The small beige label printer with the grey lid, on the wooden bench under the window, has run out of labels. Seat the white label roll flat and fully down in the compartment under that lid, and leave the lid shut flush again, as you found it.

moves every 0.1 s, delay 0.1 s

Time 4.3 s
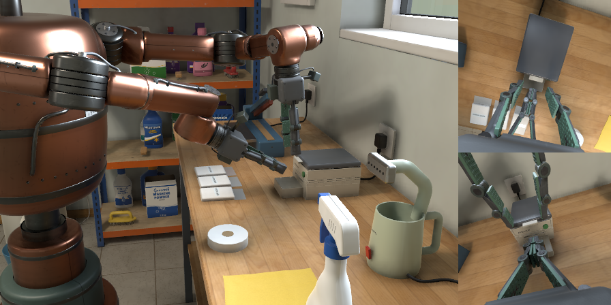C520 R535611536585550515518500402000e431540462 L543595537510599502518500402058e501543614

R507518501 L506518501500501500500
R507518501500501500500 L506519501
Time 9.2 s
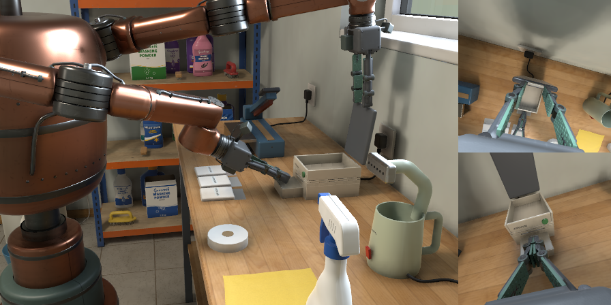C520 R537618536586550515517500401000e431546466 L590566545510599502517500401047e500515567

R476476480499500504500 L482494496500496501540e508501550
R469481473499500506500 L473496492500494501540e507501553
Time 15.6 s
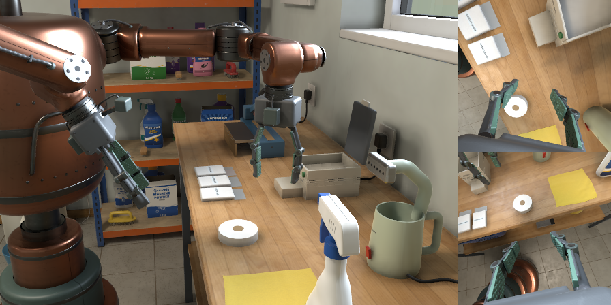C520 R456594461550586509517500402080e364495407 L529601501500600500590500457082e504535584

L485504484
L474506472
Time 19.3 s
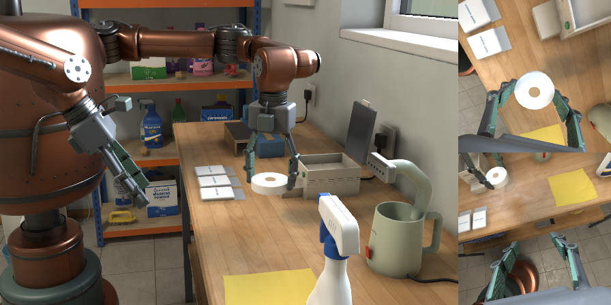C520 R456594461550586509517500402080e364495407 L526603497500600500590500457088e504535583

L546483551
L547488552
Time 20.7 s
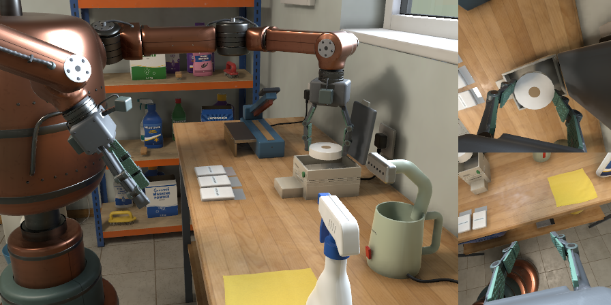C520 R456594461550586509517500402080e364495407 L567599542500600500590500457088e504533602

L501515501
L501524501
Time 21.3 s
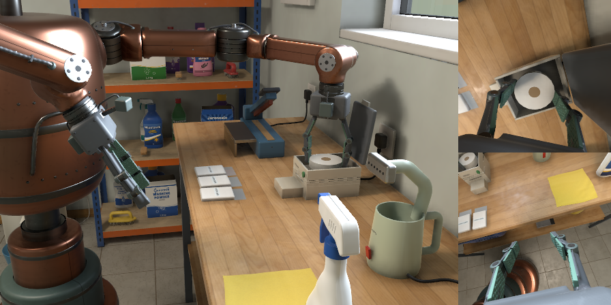C520 R456594461550586509517500402080e364495407 L567608542500600500591500458088e504537601

L499508500
hold
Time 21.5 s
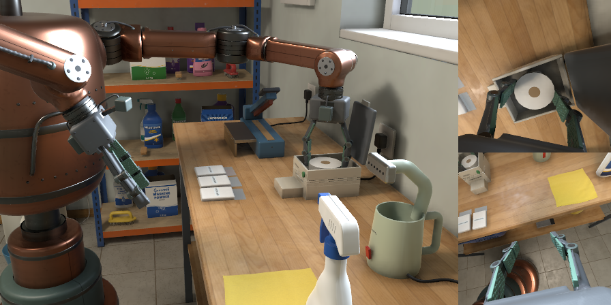C520 R456594461550586509517500402080e364495407 L567610542500600500591500458088e504538601

L500502500
hold
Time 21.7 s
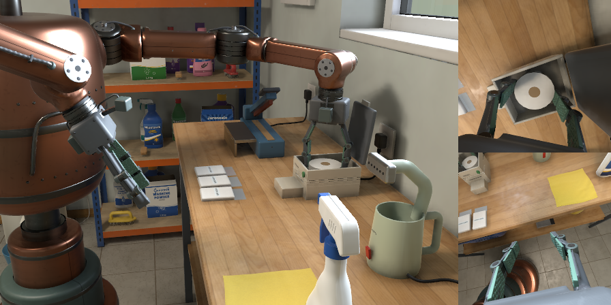C520 R456594461550586509517500402080e364495407 L567611542500600500591500458088e504538601

hold
L500501500500500500510
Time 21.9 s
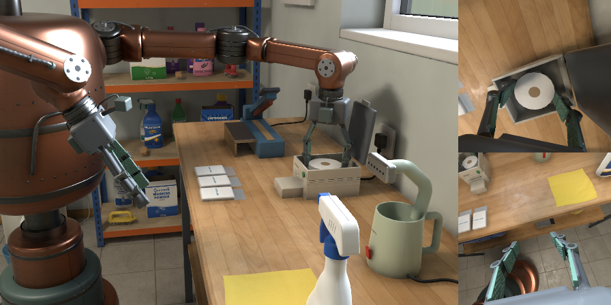C520 R456594461550586509517500402080e364495407 L567611542500600500591500458088e504538601

hold
hold
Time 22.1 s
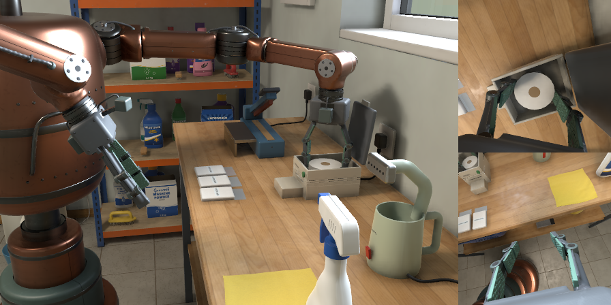C520 R456594461550586509517500402080e364495407 L567611542500600500591500458093e504538601

hold
L500497500
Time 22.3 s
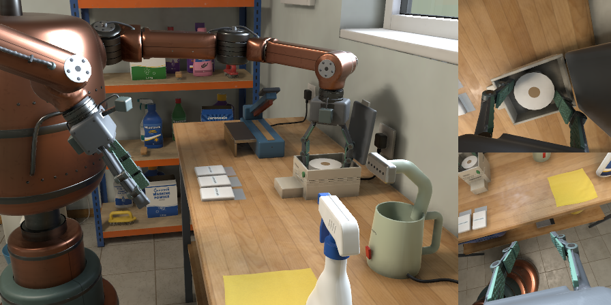C520 R456594461550586509517500402080e364495407 L567611542500600500591500458098e504539600

L500488500
L500475500500500499500
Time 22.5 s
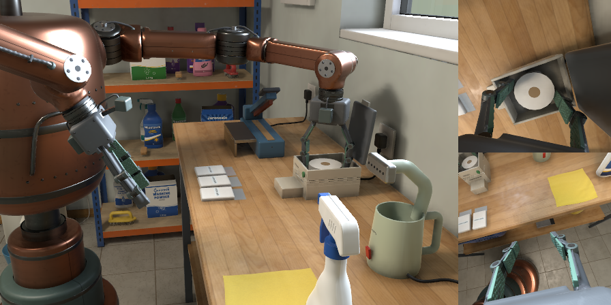C520 R456594461550586509517500402080e364495407 L567611542500600500591500458098e504538601

L500459500500500496500
L502446500501500493460
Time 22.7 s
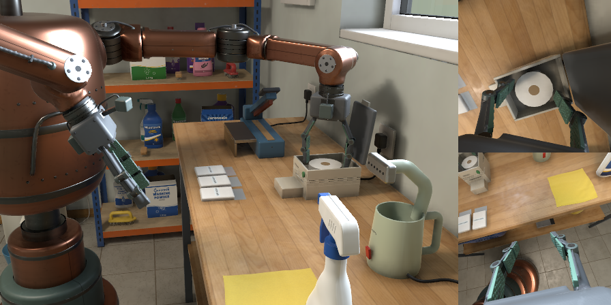C520 R456594461550586509517500402080e364495407 L568607542500600500591500458098e504537601

L505438501502500489460
L509434501502500487460
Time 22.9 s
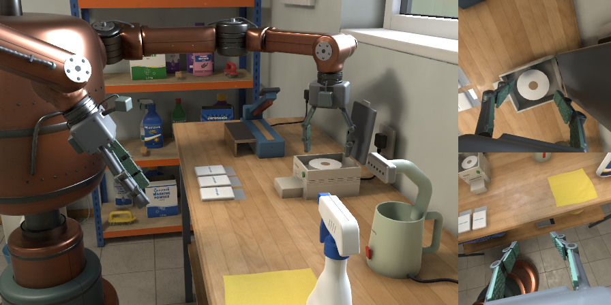C520 R456594461550586509517500402080e364495407 L568598542505600501591496458095e504533603

L511434501502500485460
L513434501502500485460
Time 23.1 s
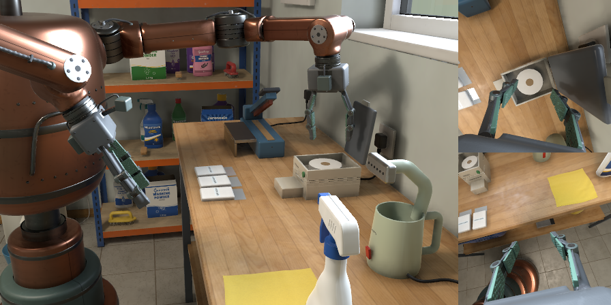C520 R456594461550586509517500402080e364495407 L569589542511599502590491458083e503527605

L515434502503500485460
L520436503503500485460
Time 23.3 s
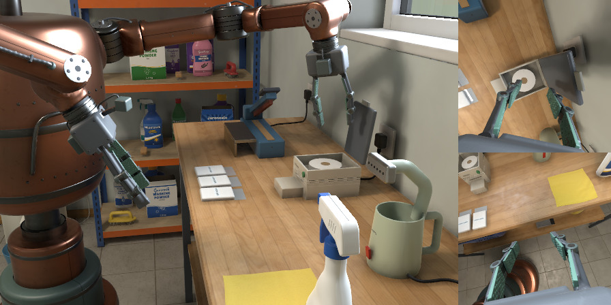C520 R456594461550586509517500402080e364495407 L572576542522598503589482457061e502522606

L531445504503500484460
L543456506503500484460
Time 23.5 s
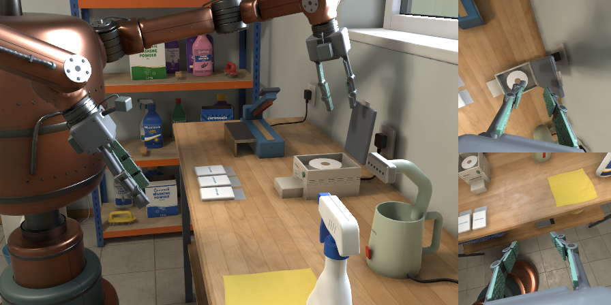C520 R456594461550586509517500402080e364495407 L575565543530595505587475457043e502517607

L554474509502500488461
L560490510502500492500
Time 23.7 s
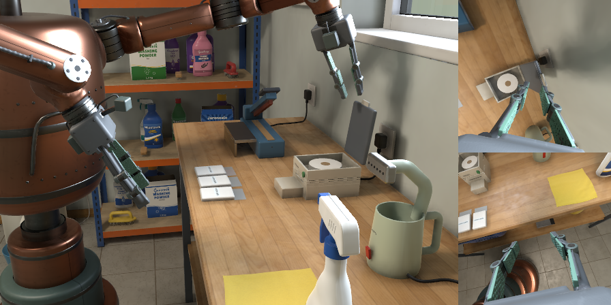C520 R456594461550586509517500402080e364495407 L583558544538592507584468457025e501513605

L559510510
L551525508
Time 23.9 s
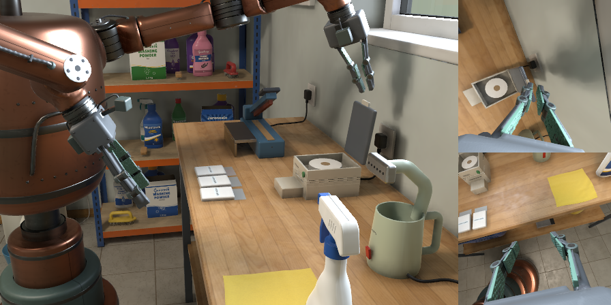C520 R456594461550586509517500402080e364495407 L593557546541591507583466456007e502513600

L532539506500500498500
L512544503
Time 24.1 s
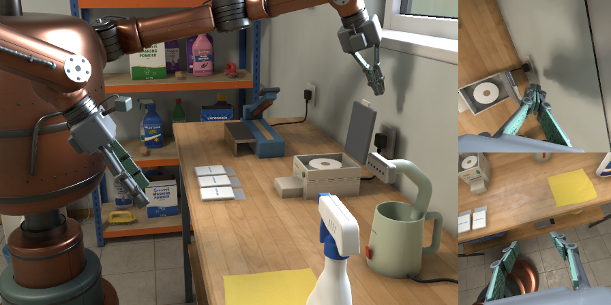C520 R456594461550586509517500402080e364495407 L599559547542591508583465456000e503514593

L489532499500500500500
L470515496499500503500
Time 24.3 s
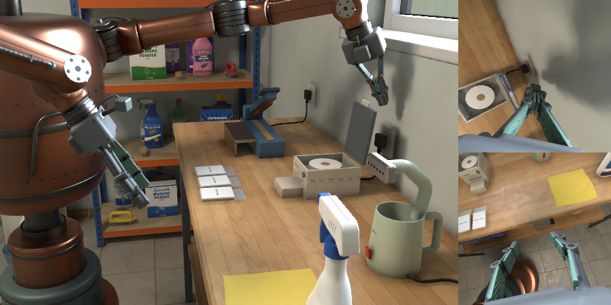C520 R456594461550586509517500402080e364495407 L603568548543590508583465456000e503518591

L451502492499500506500
L439498490498500509500
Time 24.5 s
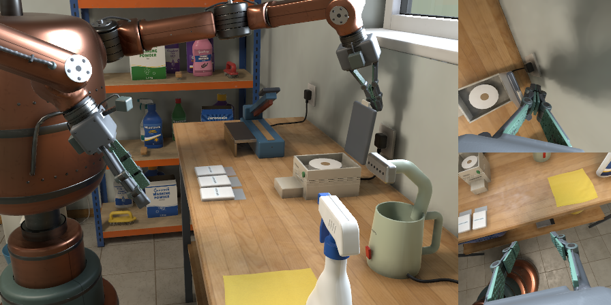C520 R456594461550586509517500402080e364495407 L598570547541591507583466456000e503520595

L437503490498500511500
L441509491498500513500
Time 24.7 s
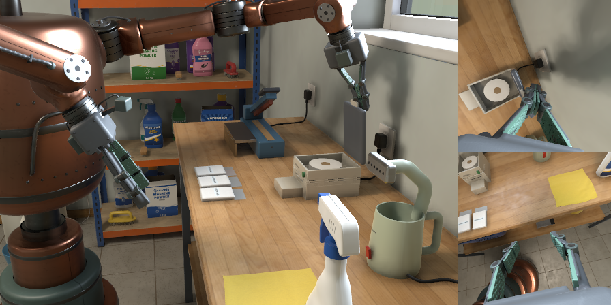C520 R456594461550586509517500402080e364495407 L587570545537593506585469457000e503519601

L446516492498500514500
L449522492498500514500
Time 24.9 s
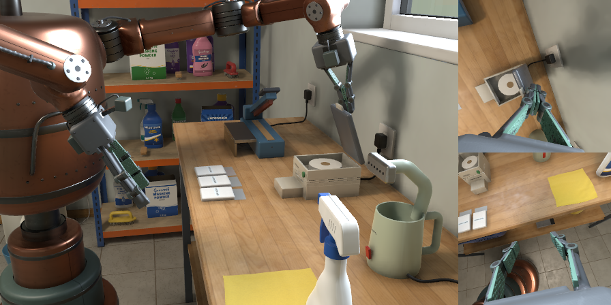C520 R456594461550586509517500402080e364495407 L578572543531595505586474457000e502519605

L453530493498500514500
L458536493498500514500
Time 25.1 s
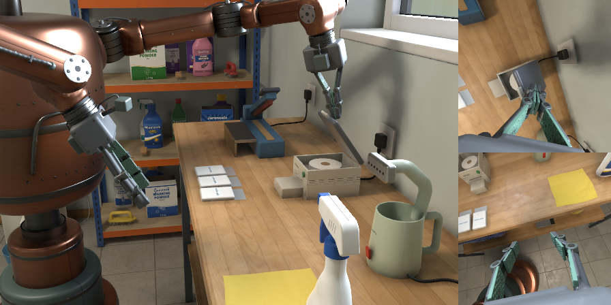C520 R456594461550586509517500402080e364495407 L570575542524597504588480457000e502520608

L466541495498500513500
L473543496498500512500
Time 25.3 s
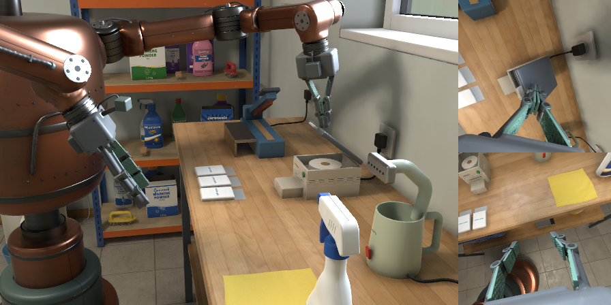C520 R456594461550586509517500402080e364495407 L563582541517599503589486457000e502522609

L480541497498500511500
L486537498498500509500
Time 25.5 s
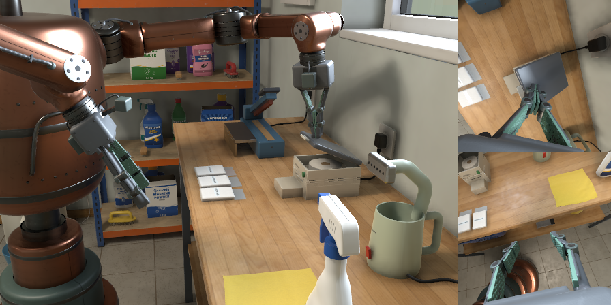C520 R456594461550586509517500402080e364495407 L559589540510599502590492458000e502526610

L491529499499500507500
L495522499499500505500
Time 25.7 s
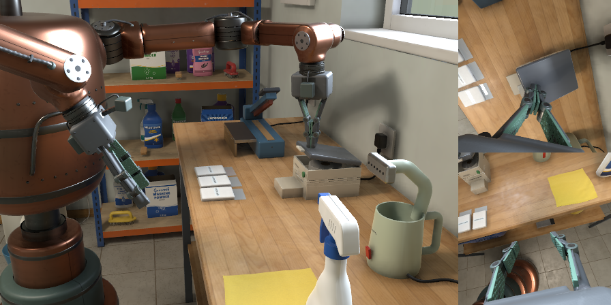C520 R456594461550586509517500402080e364495407 L556595539505600501590496458000e502529610

L498516500499500504500
L499513500
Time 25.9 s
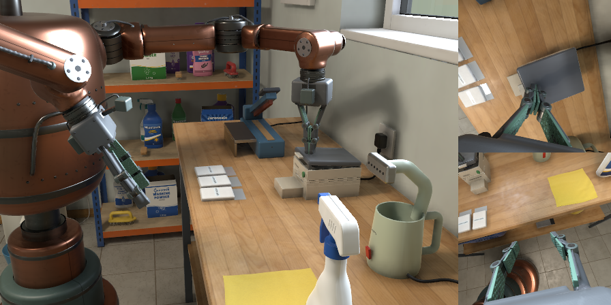C520 R456594461550586509517500402080e364495407 L556598539503600500591498458000e503531609

L500512500
L500512500
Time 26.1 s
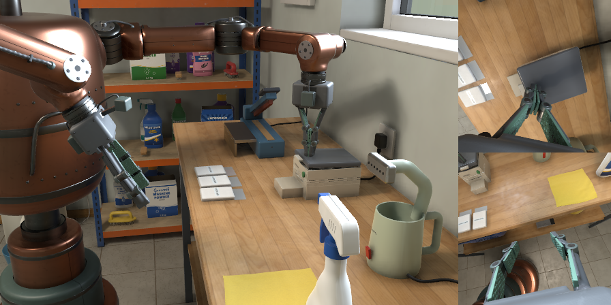C520 R456594461550586509517500402080e364495407 L555600539501600499591499458000e503533609

hold
L500510500
